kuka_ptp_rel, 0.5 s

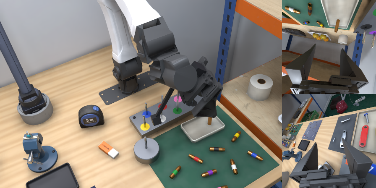R joints -60 -8 144 58 27 96, 296 -363 944, 72 54 -43, 43 -84 -33, 75. L joints 0 -15 131 37 138 60, 335 404 927, 30 75 -59, -94 33 -6, 75. Camera 732 35 1525, -63 29 -72, 49 87 -8

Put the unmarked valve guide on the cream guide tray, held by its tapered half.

L: PTP_REL {A1 3.04, A2 -1.25, A3 -4.36, A4 11.58, A5 1.60, A6 4.91}
